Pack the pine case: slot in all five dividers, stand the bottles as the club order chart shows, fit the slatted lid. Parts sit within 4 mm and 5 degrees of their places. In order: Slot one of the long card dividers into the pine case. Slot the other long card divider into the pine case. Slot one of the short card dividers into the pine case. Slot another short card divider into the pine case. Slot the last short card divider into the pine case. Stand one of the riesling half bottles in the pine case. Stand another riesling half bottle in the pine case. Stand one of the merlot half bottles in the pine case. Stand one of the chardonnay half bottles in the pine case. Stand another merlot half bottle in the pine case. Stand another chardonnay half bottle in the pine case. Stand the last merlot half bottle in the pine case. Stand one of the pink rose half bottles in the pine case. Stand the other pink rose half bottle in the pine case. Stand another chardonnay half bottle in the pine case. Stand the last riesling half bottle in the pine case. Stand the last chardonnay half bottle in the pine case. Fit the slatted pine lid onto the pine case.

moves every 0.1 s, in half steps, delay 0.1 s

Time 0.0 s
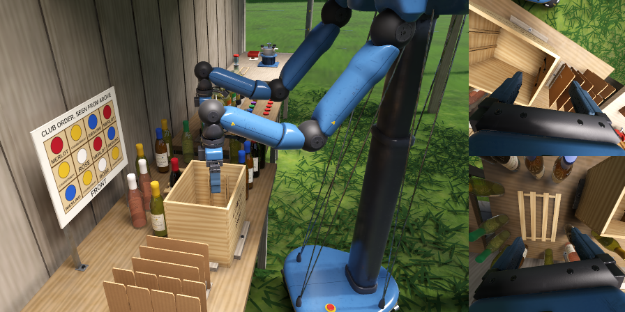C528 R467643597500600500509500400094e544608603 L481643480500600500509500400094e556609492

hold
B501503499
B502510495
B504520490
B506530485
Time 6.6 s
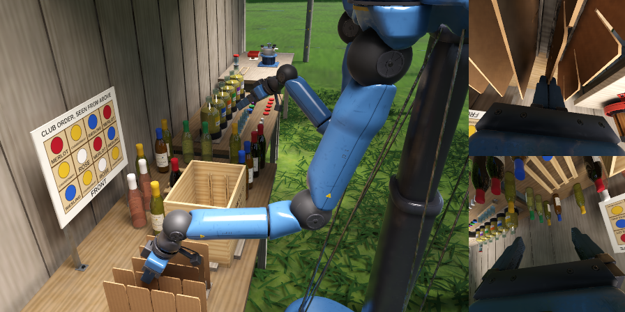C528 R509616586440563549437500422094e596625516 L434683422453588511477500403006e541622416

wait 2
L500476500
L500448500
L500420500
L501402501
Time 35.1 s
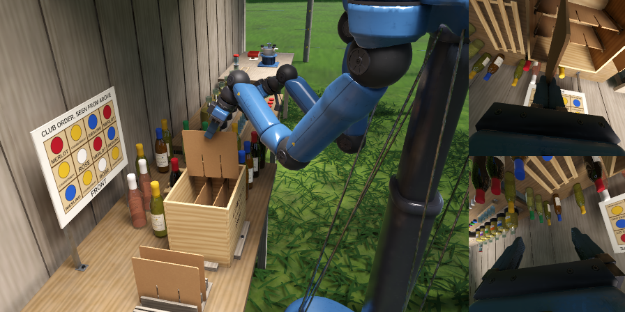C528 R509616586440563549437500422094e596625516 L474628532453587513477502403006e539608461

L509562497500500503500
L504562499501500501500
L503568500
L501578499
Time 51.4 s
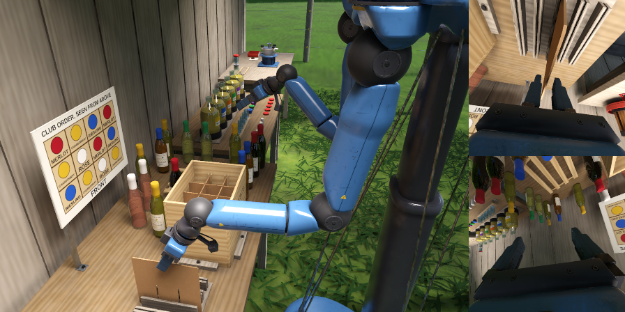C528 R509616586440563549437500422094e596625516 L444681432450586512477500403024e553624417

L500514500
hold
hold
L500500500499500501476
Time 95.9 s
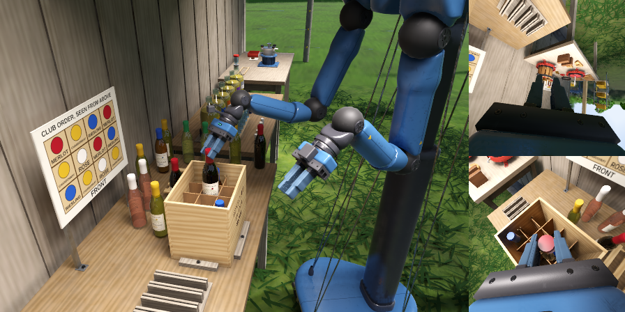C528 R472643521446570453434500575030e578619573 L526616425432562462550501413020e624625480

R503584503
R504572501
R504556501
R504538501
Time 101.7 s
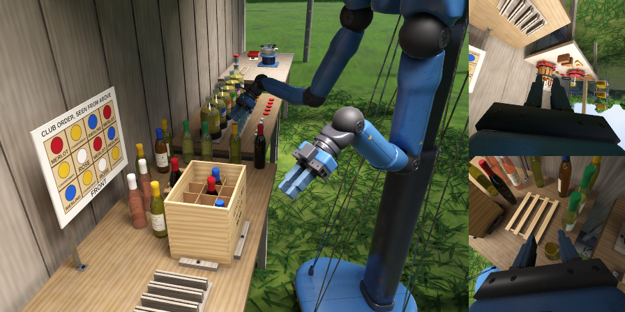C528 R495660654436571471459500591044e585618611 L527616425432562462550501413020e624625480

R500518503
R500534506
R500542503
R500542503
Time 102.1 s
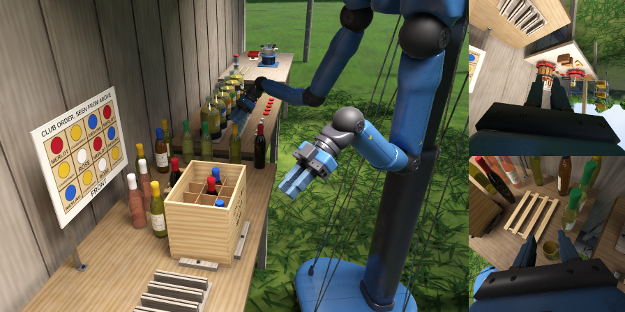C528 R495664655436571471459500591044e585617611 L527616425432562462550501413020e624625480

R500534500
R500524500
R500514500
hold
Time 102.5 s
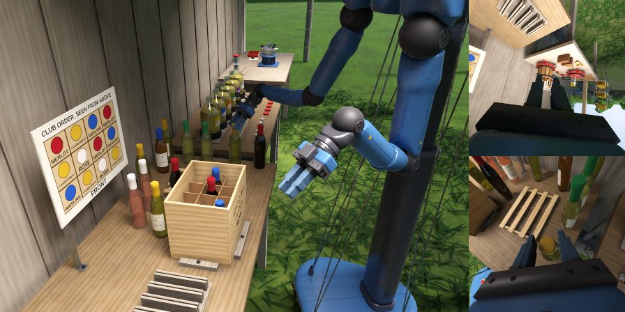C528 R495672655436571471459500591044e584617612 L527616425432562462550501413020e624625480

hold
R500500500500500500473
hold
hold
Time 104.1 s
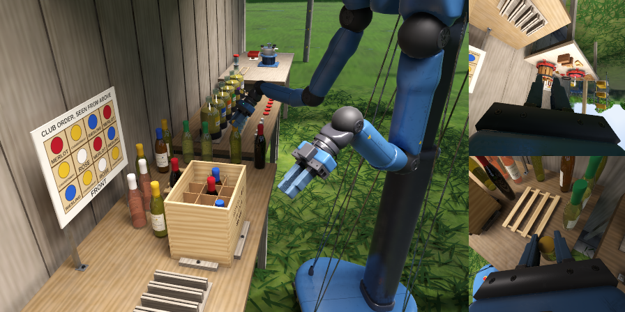C528 R495666653438572469456501590030e584617612 L526616425432562461550500413020e624625480

R491414422500478503500
R490422415500478503500
R488428411500478503500
R488432411500478503500
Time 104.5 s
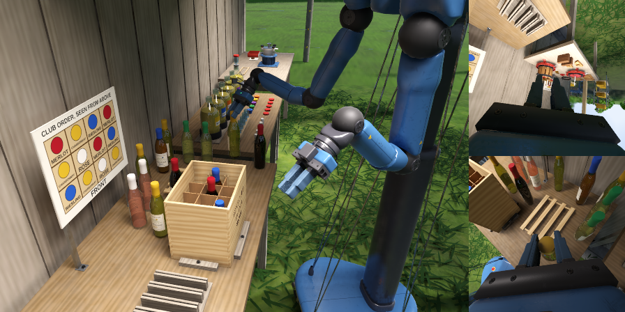C528 R493648638444572460442501582030e584618607 L526616425432562461550500413020e624625480

R488434411499478504500
R488432408499478504500
R488432408500478503500
R490432409501480501500
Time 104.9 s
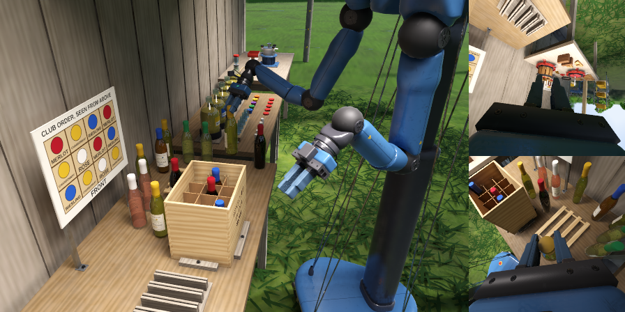C528 R490635618450571450430500571030e581619603 L526616425432562461550500413020e624625480

R490434409499480501500
R488434411499478501500
R490434412500478503500
R491436411500480503500
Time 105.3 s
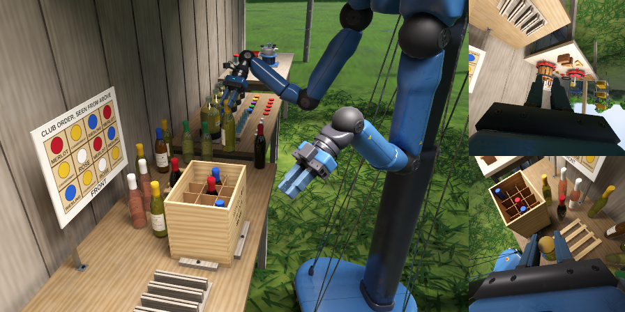C528 R488621598459571443419501559030e575617600 L526616425432562461550500413020e624625480

R494438408499480501500
R498446404499480501500
R502454400500480503500
R509464398500480503500
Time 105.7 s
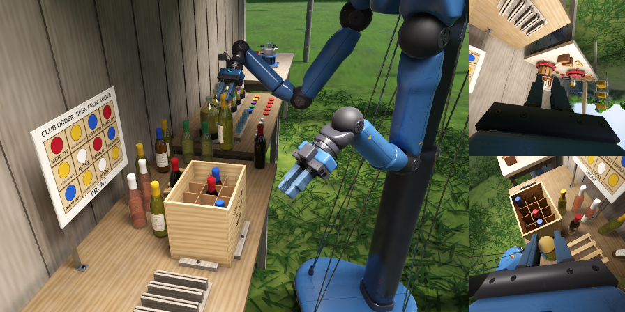C528 R486609577468571437411501546030e567614596 L526616425432562461550500413020e624624480

R514472397500482500500
R519482397500484500500
R522490400499484501500
R524498410499486501500
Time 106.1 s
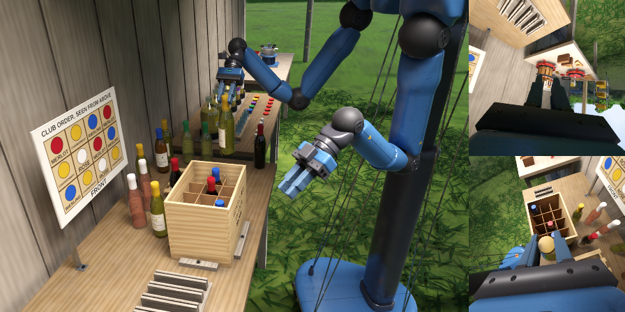C528 R489604554477571434405500533030e563613587 L526616425432562461550500413020e624625480

R522500425500490500500
R519500442500492500500
R515500458500494500500
R509498475500496500500
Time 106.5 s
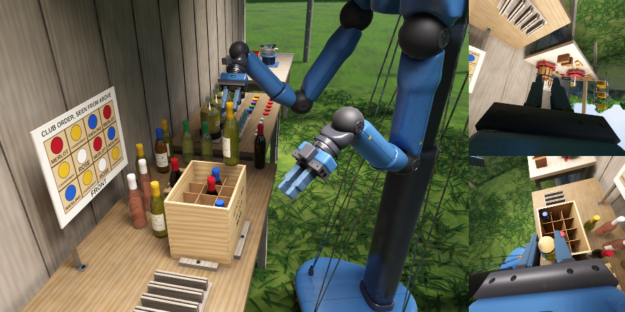C528 R493604536483571432403500524030e565614581 L526616425432562462550501413020e624625480

R504496490
R503496497
hold
hold
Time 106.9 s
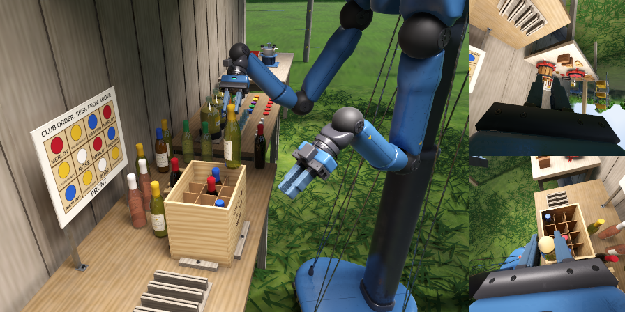C528 R494605532484571431403500522030e565614579 L526616425432562462550501413020e624625480

hold
hold
hold
R504494501
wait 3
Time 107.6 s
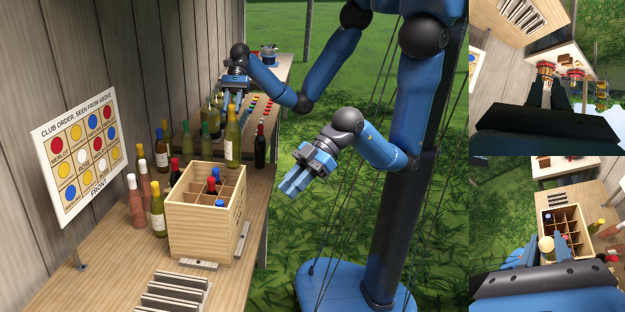C528 R494605532484571431403500522030e565614579 L526616425432562462550501413020e624625480

R503516500
R503540500
R503554500
R501558501
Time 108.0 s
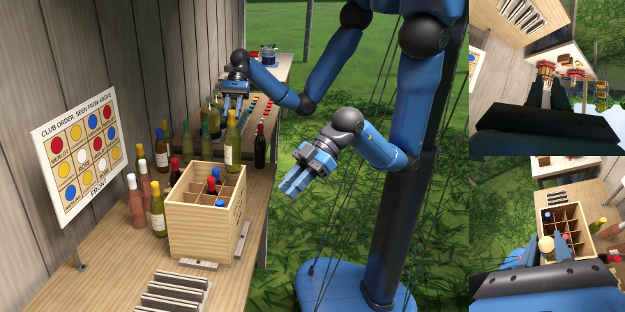C528 R494609532484571431403500522030e568615579 L526616425432562462550501413020e624625480

R501554501500500500500
R503546503
R504544501
R503548500
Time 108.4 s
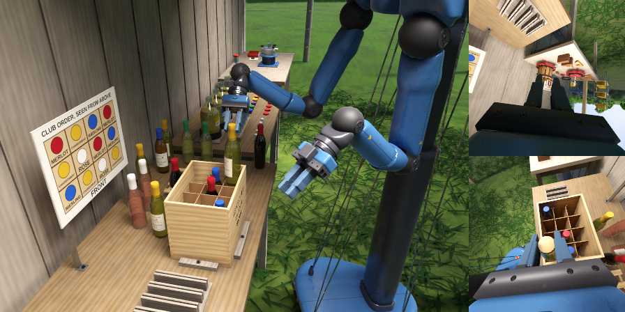C528 R494624532484571431403499523030e574618580 L526616425432562462550501413020e624625480

R501564501
R501578501
R503588503
R503592503
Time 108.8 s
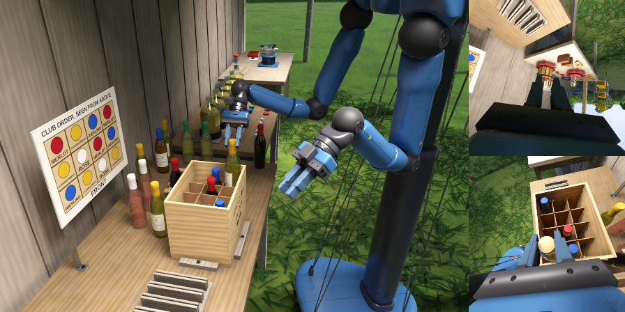C528 R494640532484570431403499522030e580620581 L526616425432562462550501413020e624625480

R503590503
R503584503
R501570501
R501556501
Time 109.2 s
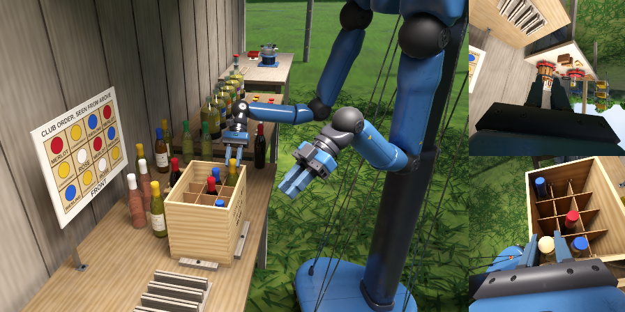C528 R494661532484570431403499522030e584621581 L526616425432562462550501413020e624625480

R501540501
R504526501
R503510500
R503504500500500500510
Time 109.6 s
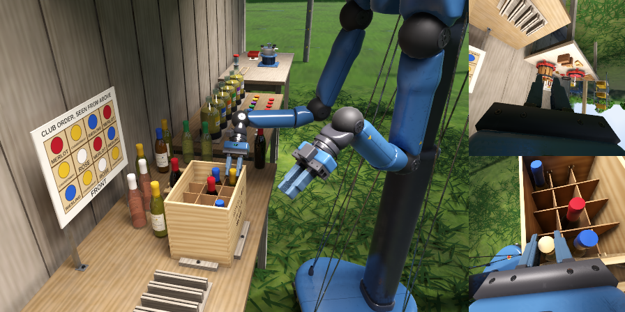C528 R494669532484571431403500522030e583621581 L526616425432562462550501413020e624625480

R500498500500500500505
R501498501
hold
hold
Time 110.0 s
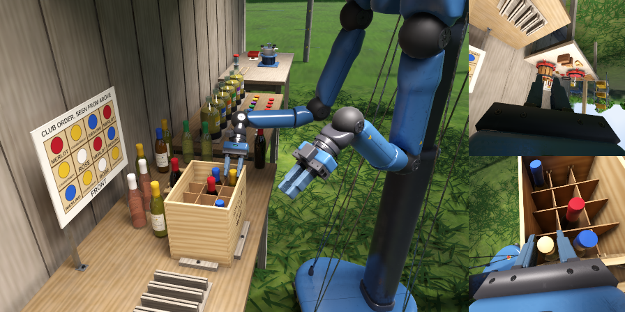C528 R494670532484571431403500522039e583621581 L526616425432562462550501413020e624624480

hold
hold
hold
hold
hold
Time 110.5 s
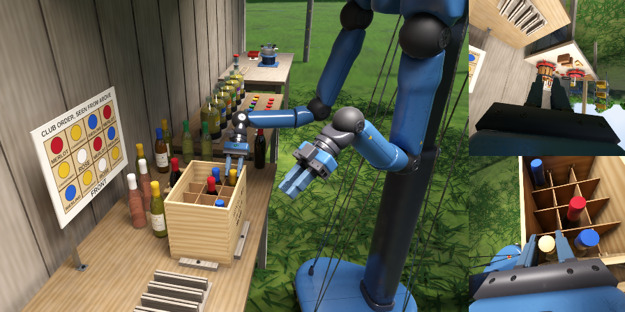C528 R495670532484571431403500522035e583621581 L527616425432562462550501413020e624624480

R500500500
R500500500
hold
R500500500
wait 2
R500476500
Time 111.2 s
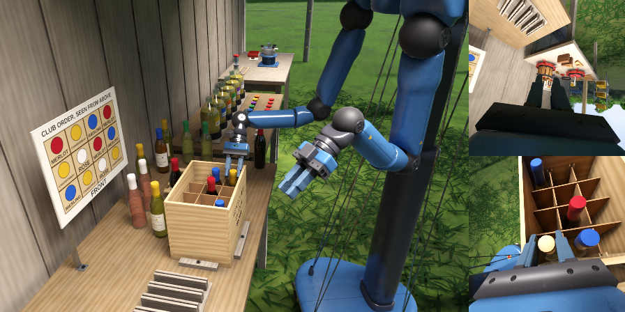C528 R494670532484571431403500522035e583621581 L527616425432562462550501413020e624625480

R500454500
R500450500
R501456501
R504466510500504500500
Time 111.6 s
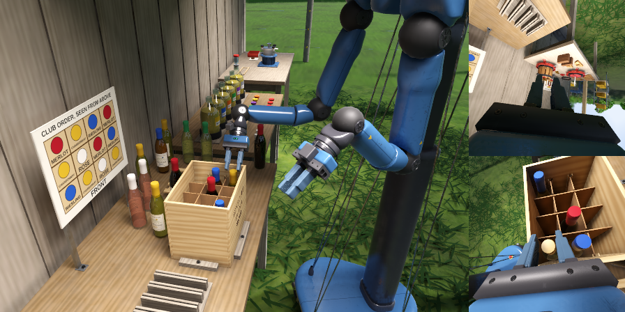C528 R494661532484571431403500523035e583621581 L527616425432562462550501413020e624625480

R507480524500508500509
R514488551500518500500
R520494578500526500500
R525498594500532500500
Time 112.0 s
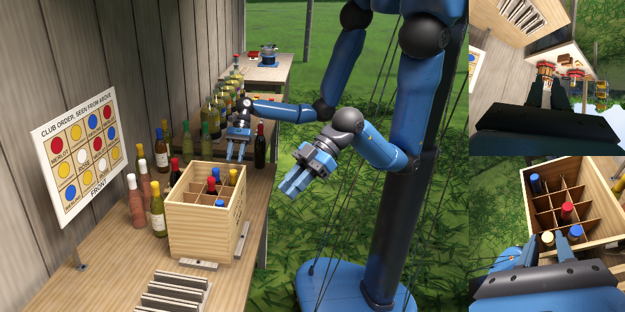C528 R497657541477571434405500533035e588623582 L526616425432562462550501413020e624625480

R527500602500536500500
R529502604500536500500
R526504603500536500500
R526504603500536500500
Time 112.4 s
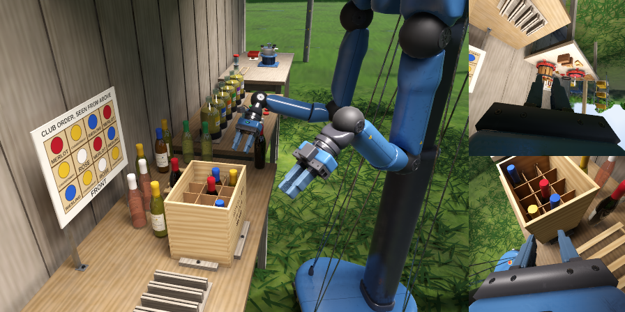C528 R503657564460571442417500556044e603625584 L527616425432562462549501413020e624625480

R527504605500536500500
R527504608500536500500
R527504608501536499500
R529504609501538499500
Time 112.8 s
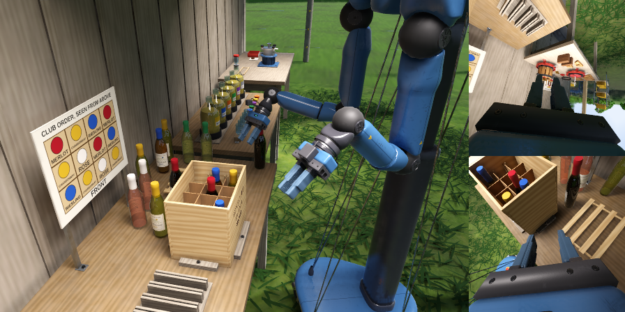C528 R509658587446570454436500577044e613625582 L527616425432562462550501413020e624625480

R529504609501538501500
R527504608501536501500
R530504608501536499500
R530504608501538499500
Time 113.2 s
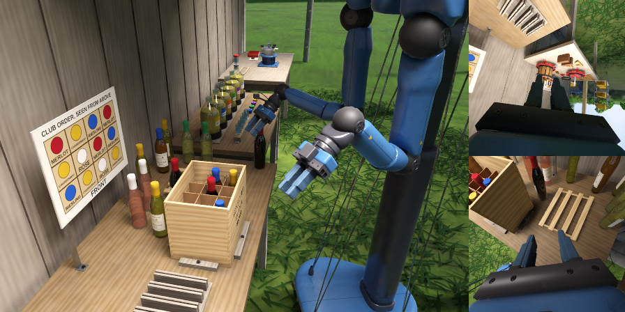C528 R515658611435570471460500592044e616625578 L527616425432562462550501413020e624625480

R529504609500538500500
R530504608500536500500
R530504605501534499500
R526504592501530499500
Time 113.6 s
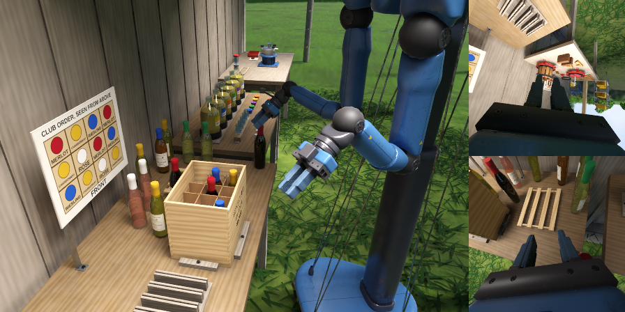C528 R522659635430571490487501599044e613625578 L527616425432562462550501413020e624625480

R520502578501526499500
R516502557501520499500
R512502538500514500500
R505500523500508500500
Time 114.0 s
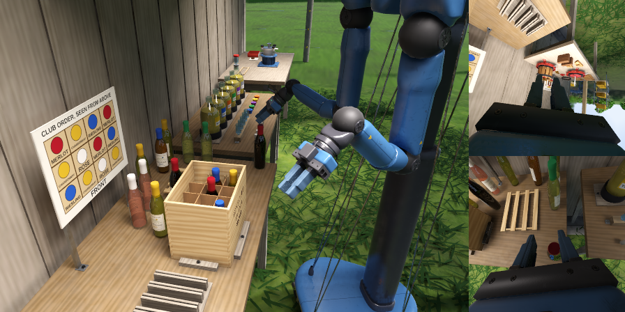C528 R526660649430571502503500600044e611625581 L527616425432562462550501413020e624625480

R501500510
hold
R501500501
hold
hold
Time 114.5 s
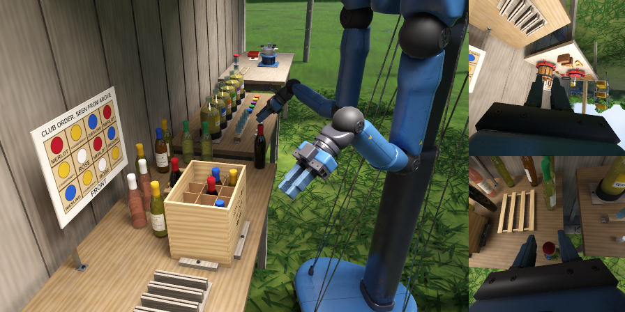C528 R527660652430571504506500600044e610625582 L527616425432562462550501413020e624625480

R500518497
R501536496
R501542499
R501540501
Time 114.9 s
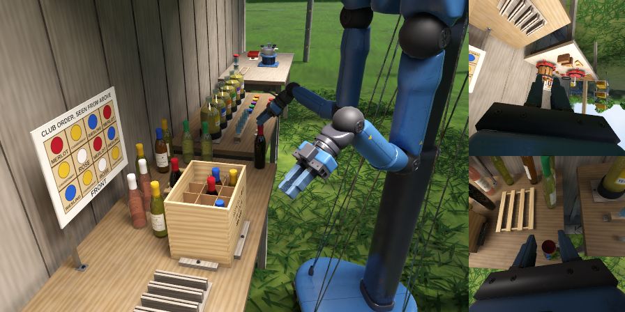C528 R527665652430571504506500600044e610625581 L527616425432562462550501413020e624625480

R500534500
R501524499
R501514499
hold
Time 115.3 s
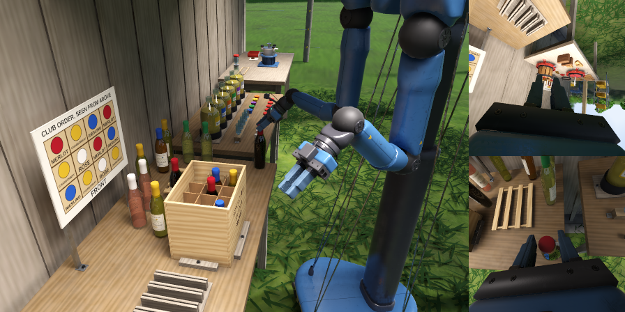C528 R527672652430571504506500600044e610625581 L527616425432562462550501413020e624625480

hold
R500500500500500500473
hold
hold
hold
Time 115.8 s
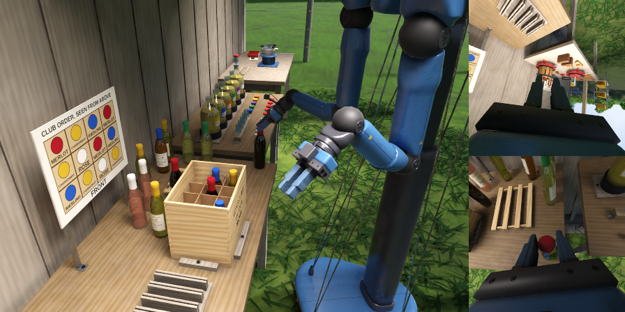C528 R527672652430571504506500600030e610625581 L527616425432562462550501413020e624625480

hold
hold
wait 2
R499478499500496500500
R496452493500490500500
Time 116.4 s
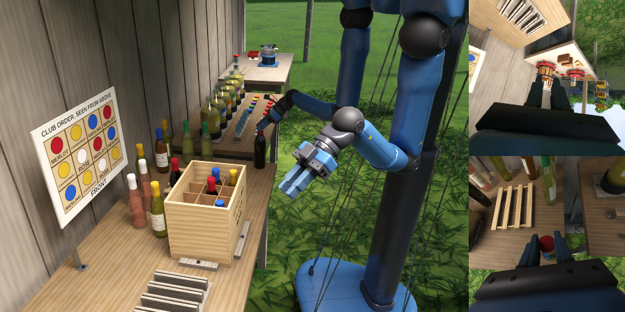C528 R527672652430571504506500600030e610625581 L527616425432562462550501413020e624625480

R485426479501482501500
R475412457503476503500
R465414442501472504500
R458422432501472504500
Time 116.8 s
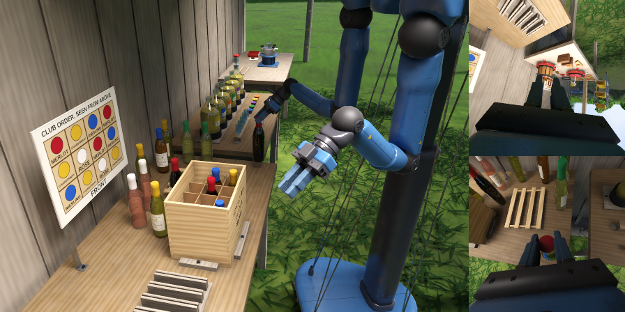C528 R523657645431572494491500600030e609625583 L526616425432562461550500413020e624625480

R454430425501472501500
R453434423501470501500
R453436423500470503500
R454436425500470503500
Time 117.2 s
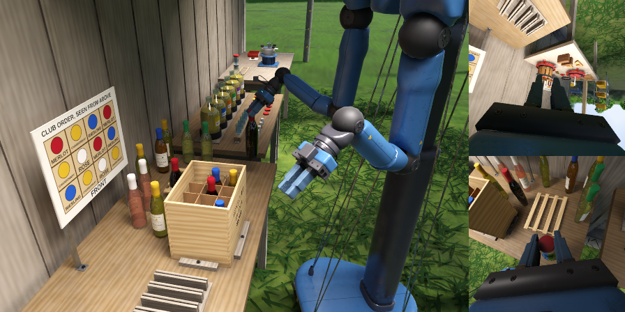C528 R513643629434572479470500595030e607625586 L526616425432562461550500413020e624625480

R455436423500472503500
R454436422500472503500
R454438422500470503500
R455438423500470503500
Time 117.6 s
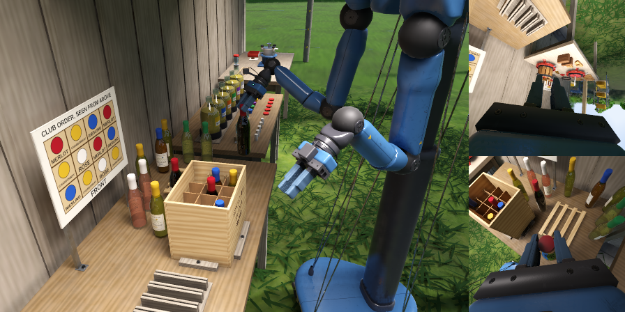C528 R505632614439572466452501588030e599624591 L526616425432562461550500413020e624625480

R454438425500472503500
R455438426500472503500
R457438425500472503500
R458440423501472501500
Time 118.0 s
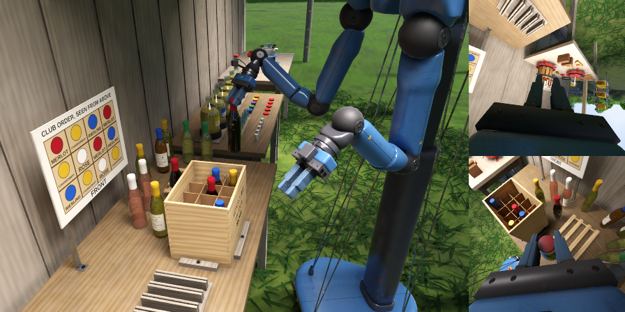C528 R494620597448571453434501575030e586621595 L526616425432562461550500413020e624625480

R455444423501472501500
R453450420500472503500
R453458418500474503500
R453466418500476500500
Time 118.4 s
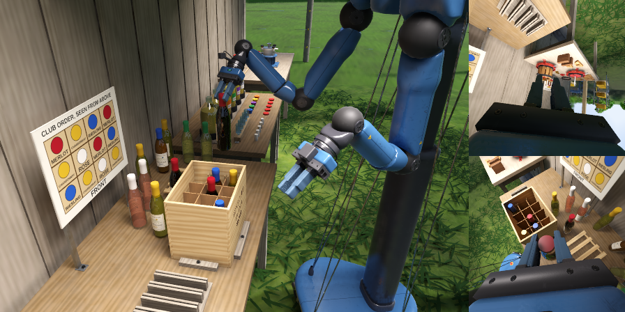C528 R482607577460571442418500557030e569615595 L526616425432562461550500413020e624625480

R451474416500476500500
R450482415499476501500
R450492417499478501500
R453496423501482501500
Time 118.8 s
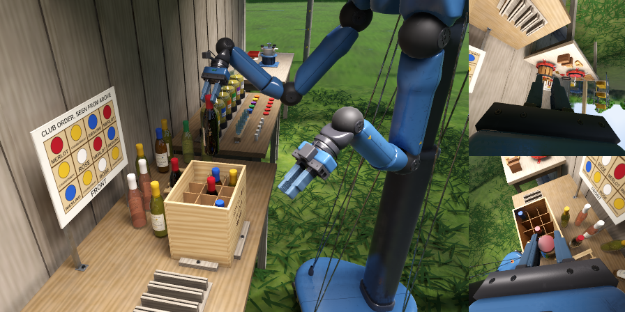C528 R471603557472571435408500540030e555608590 L526616425432562461550500413020e624625480

R461498435501486501500
R468500447500488500500
R476500462500490500500
R485498476500494500500
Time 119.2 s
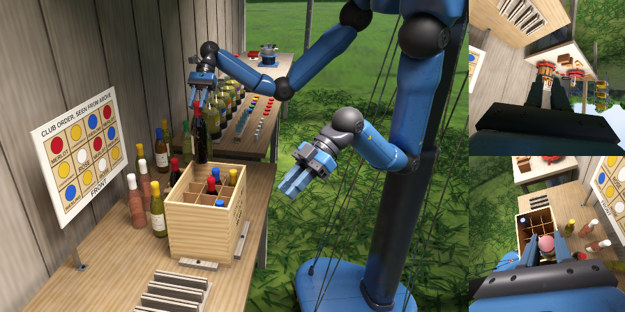C528 R462604543479571433404500530030e547600584 L526616425432562462550501413020e624625480

R492496489
hold
R503496500
hold
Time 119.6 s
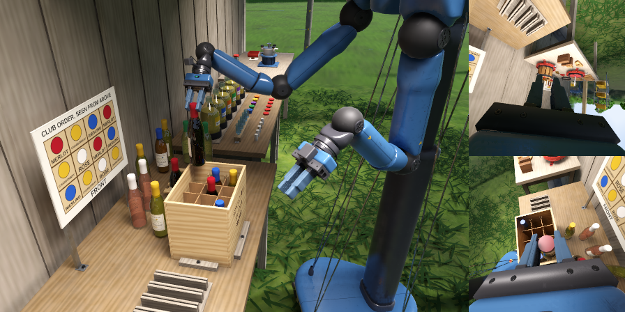C528 R460605540480571432404500528030e544598582 L526616425432562462550501413020e624625480

hold
hold
R501494501500498500500
R501498501
R503516503
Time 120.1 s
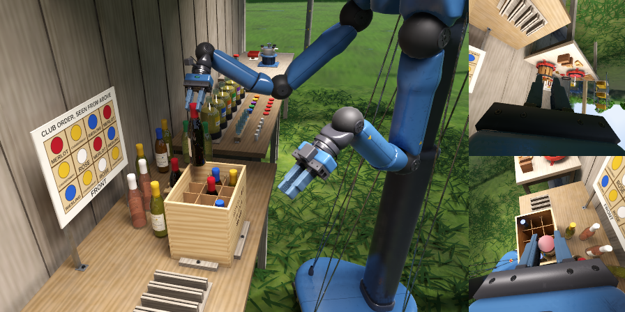C528 R460605540481571432404500527030e544598582 L526616425432562462550501413020e624625480

R506538503499500501500
R504552501
R503556500
R501552501
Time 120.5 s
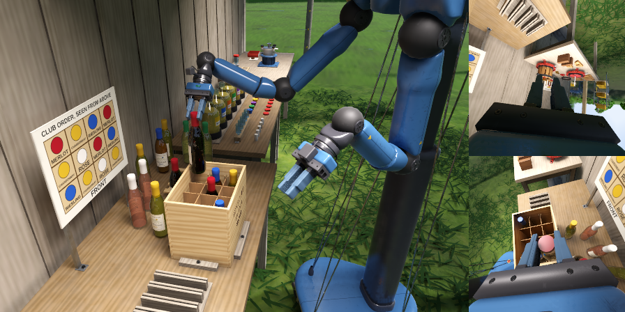C528 R461615540480571432404500527030e547601582 L526616425432562462550501413020e624625480

R503546503
R503544503
R503546500
R503562500
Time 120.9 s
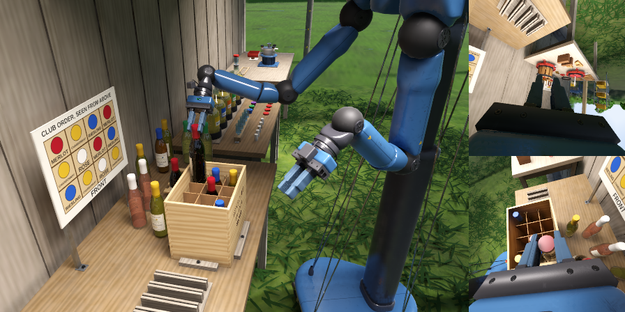C528 R460627540480571432404500527030e550603582 L526616425432562462550501413020e624625480

R504580501
R503590503
R501590501
R503588503
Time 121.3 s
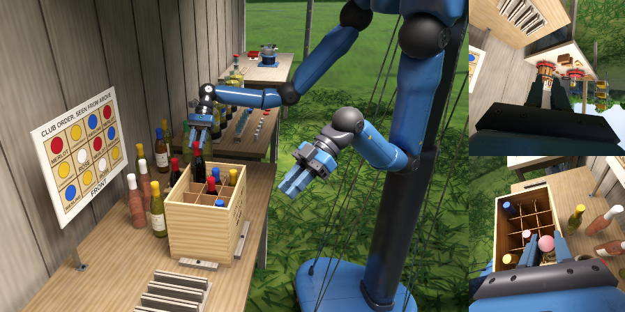C528 R460646540480570432404499527030e552605582 L526616425432562462550501413020e624625480

R503582503
R503570503
R501554501
R501538501
